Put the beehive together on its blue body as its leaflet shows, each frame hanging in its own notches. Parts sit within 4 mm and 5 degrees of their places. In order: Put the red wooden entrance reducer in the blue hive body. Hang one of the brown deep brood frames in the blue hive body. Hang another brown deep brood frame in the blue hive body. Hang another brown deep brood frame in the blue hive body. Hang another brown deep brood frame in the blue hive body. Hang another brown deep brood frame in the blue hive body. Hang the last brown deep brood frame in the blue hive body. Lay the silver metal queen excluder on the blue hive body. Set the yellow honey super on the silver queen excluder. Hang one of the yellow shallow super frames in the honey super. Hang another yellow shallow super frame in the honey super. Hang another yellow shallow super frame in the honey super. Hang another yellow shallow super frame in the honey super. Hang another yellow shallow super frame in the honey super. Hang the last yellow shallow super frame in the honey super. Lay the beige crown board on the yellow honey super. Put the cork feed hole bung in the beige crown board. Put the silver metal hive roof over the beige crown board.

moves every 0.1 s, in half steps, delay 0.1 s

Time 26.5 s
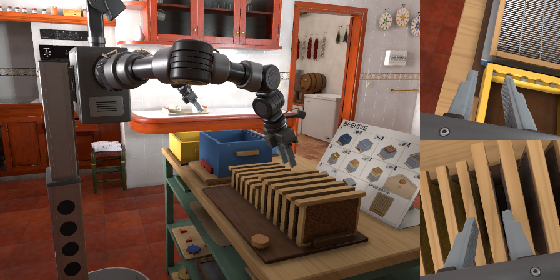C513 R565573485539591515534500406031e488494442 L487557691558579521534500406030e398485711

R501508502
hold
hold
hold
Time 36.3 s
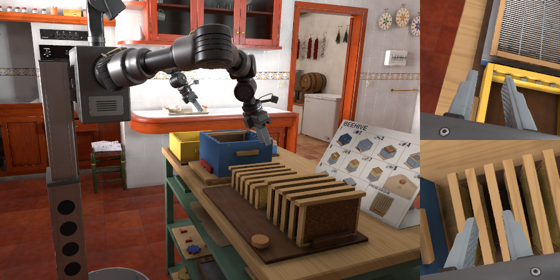C513 R552564521540591515534500406031e500484458 L487557691558579521534500406030e398485711

R538506384
R540506384
R540504382
R539508386
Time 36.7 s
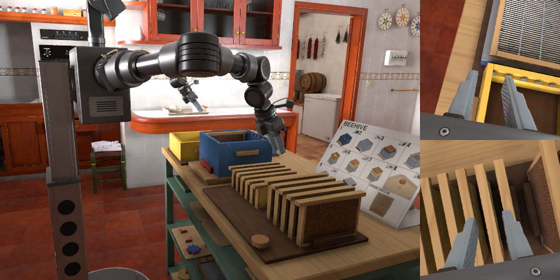C513 R560565498540591515534500406031e491490446 L487557691558579521534500406030e398485711

R533520402
R527532422
R516538451
R506534480
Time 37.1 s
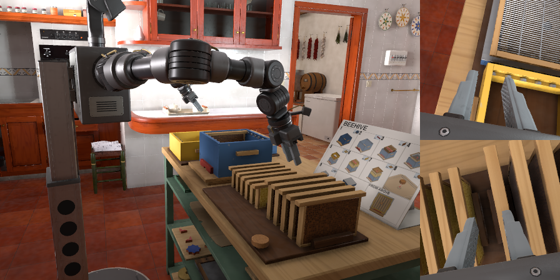C513 R567569478539591515534500406031e487494441 L487557691558579521534500406030e398485711

R500522496
hold
hold
hold
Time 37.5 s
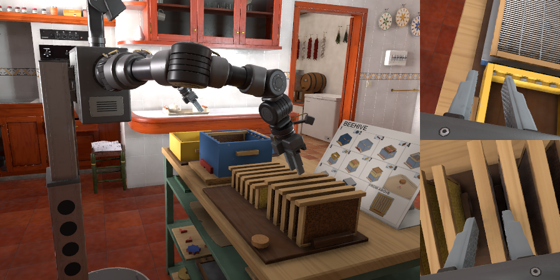C513 R568574476540591514534500406031e486495440 L487557691558579521534500406030e398485711

hold
R501514502
R499528503
R498534501
R500530500
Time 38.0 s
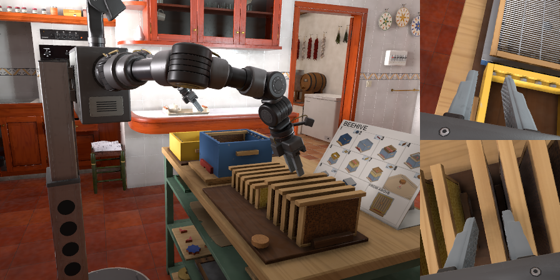C513 R568576476540591514534500406031e487496441 L487557691558579521534500406030e398485711

R500518500
hold
hold
R500498500500500500469
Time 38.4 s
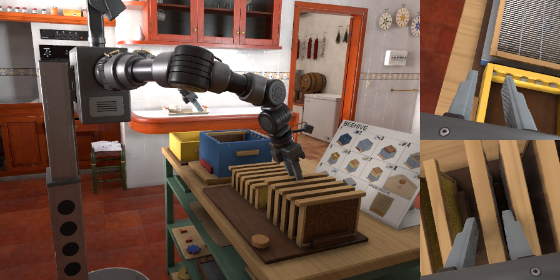C513 R568580476540591514534500406031e487497441 L487557691558579521534500406030e398485711

hold
R500500500
hold
R500496500
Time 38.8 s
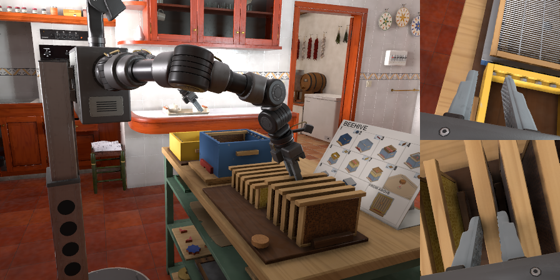C513 R568580476540591514534500406019e487497441 L487557691558579521534500406030e398485711

R500480500
R500456500
R498422501
R497398503
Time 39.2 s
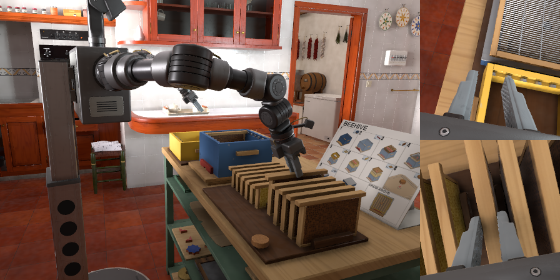C513 R568575476540591514534500406019e487496441 L487557691558579521534500406030e398485711

R495386513
R491388528
R480414559
R472438589e517462523
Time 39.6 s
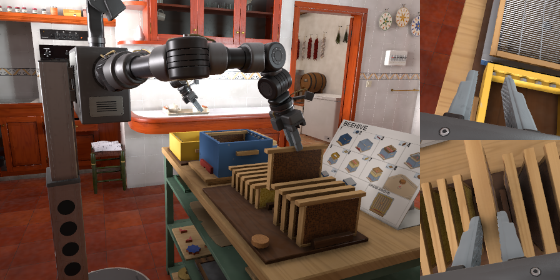C513 R567554479540590515534500406019e486491440 L487557691558579521534500406030e398485711

R465458608
R463464613
R461468614
R462468611
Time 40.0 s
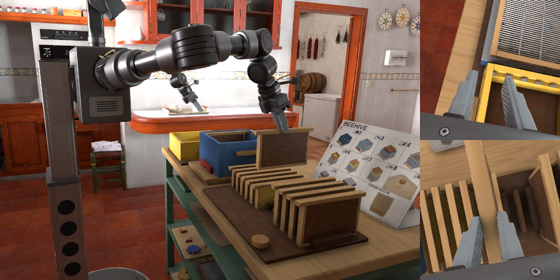C513 R560546500540591514534500406019e490485445 L487557691558579521534500406030e398485711

R462468611e533450560
R462468611e530438568
R462466611500498500500e528438573
R461468609e527440580
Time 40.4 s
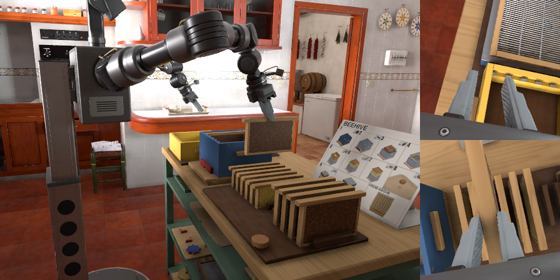C513 R553540521540591514534500406019e496475457 L487557691558579521534500406030e398485711

R460472612e524438588
R459478610e521444591
R457486611e521456598
R456492613e519466603
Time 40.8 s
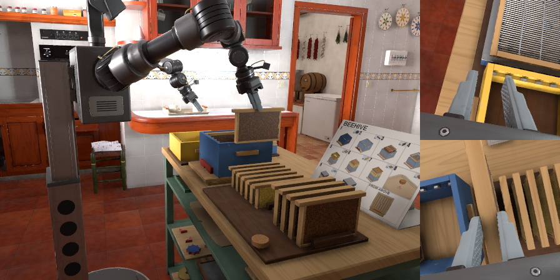C513 R545535543540591514534500406019e501464473 L487557691558579521534500406030e398485711

R455498612e517472606
R455502612e513476608
R454502612e503468615
R455502610e491464618
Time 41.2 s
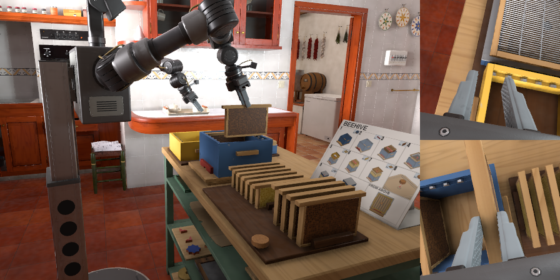C513 R536535565540591514534500406019e504458494 L487557691558579521534500406030e398485711

R453502611e486472618
R456502607e486486611
R459502599e484494603
R466502585
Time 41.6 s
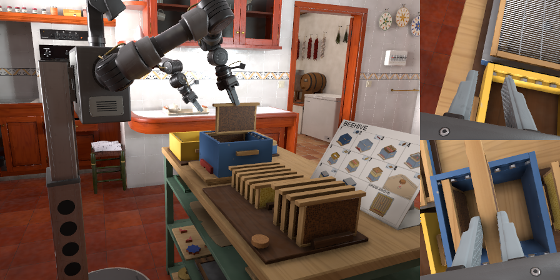C513 R527535589540591514534500406019e502452522 L487557691558579521534500406030e398485711

R475502562
R483500540
R491498519
R496498506
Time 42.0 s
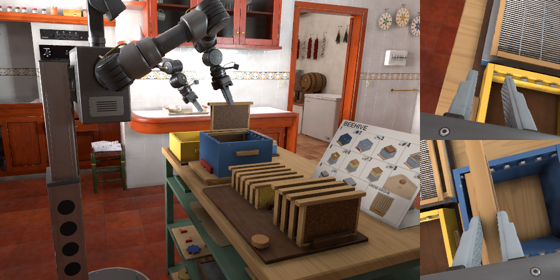C513 R523536598540591514535500406019e500452531 L487557691558579521534500406030e398485711

hold
hold
hold
R501516502
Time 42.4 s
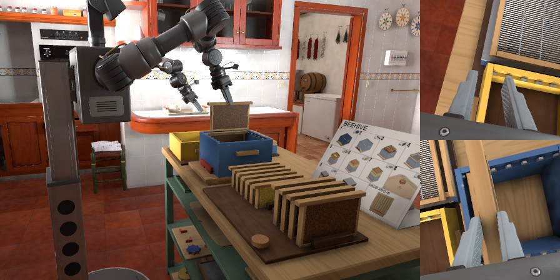C513 R523536598540591515535500406019e500452531 L487557691558579521534500406030e398485711

R501536502500502500500
R500564500
R500582500
R500594500
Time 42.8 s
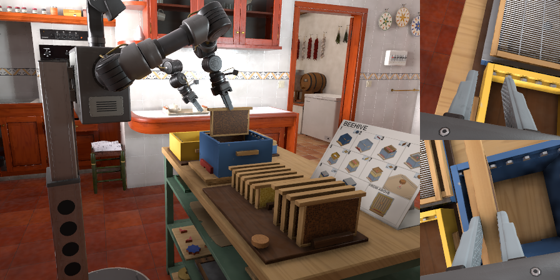C513 R523546599540591514534500406019e503459534 L487557691558579521534500406030e398485711

R500596500e520556520
R499586498
R499574498
R497556499
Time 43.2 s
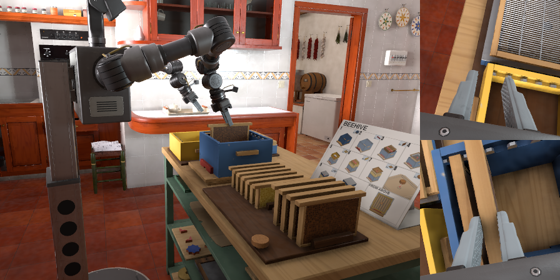C513 R523562599540591514534500406019e505468537 L487557691558579521534500406030e398485711

R497544499
R500532500
R500528500500500500515
R500516500500500500506
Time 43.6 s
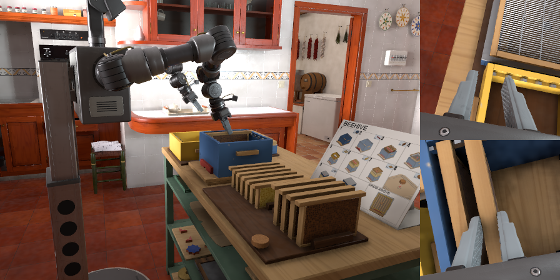C513 R523571599540591514534500406019e507475539 L487557691558579521534500406030e398485711

hold
hold
hold
hold
R499478498
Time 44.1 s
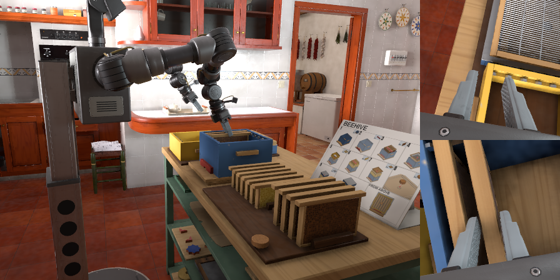C513 R523572599540591514534500406025e508476539 L487557691558579521534500406030e398485711

R501458493500500500506
R514448463
R527456429e511464421
R541474399e517476394
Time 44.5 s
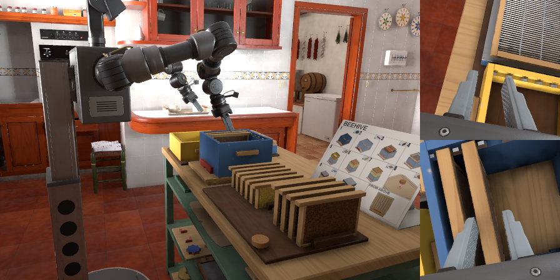C513 R524565595540591514534500406031e508472536 L487557691558579520534500406030e398485711

R546490386e516490383
R548500380e513502376
R547500385e506506375
R547500383e499510374
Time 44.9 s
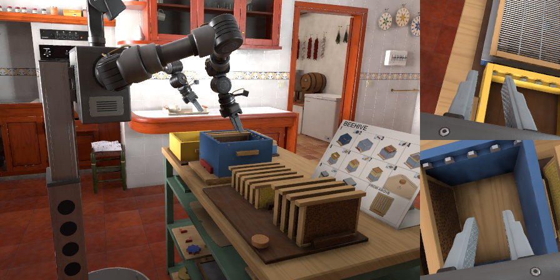C513 R533563573540591514534500406031e511469514 L487557691558579521534500406030e398485711

R545500384e494526369
R545500384e488538370
R546502381e480538376
R547502383e470528384
